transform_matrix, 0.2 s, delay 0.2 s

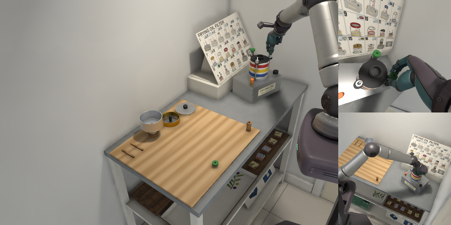R 356 -613 1112, 1 1 -100, 35 -94 -1, 17, tips 17 31 124, 24 63 125, 6 65 125, -9 40 59, -21 40 53. Base. Camera 198 854 1769, 39 -71 -59, -90 -42 -8
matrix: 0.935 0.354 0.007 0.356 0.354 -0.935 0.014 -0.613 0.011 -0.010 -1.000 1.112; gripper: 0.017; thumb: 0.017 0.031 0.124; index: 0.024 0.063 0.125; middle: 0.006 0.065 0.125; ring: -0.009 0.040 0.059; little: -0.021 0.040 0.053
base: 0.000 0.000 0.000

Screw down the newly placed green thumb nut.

matrix: 0.840 -0.542 0.002 0.355 -0.542 -0.840 0.003 -0.615 0.000 -0.003 -1.000 1.114; gripper: 0.003; thumb: 0.017 0.046 0.119; index: 0.023 0.055 0.123; middle: 0.006 0.057 0.122; ring: -0.010 0.041 0.057; little: -0.021 0.042 0.051
